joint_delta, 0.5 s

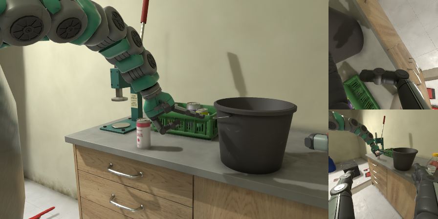R joints 44 5 21 28 38 28 -32, 492 -323 260, 52 85 -12, 85 -52 2, 126, tips 0 -75 146, 12 74 147, -12 74 147. L joints 30 7 -25 18 68 22 -55, 726 134 108, 38 -24 -89, -76 48 -45, 58, tips 0 -28 105, 12 -103 129, -12 -103 129. Camera 134 -317 348, 75 62 -20, 64 -77 -1

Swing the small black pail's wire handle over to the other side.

L500521492484481485551501t500500500i500500500m500500500
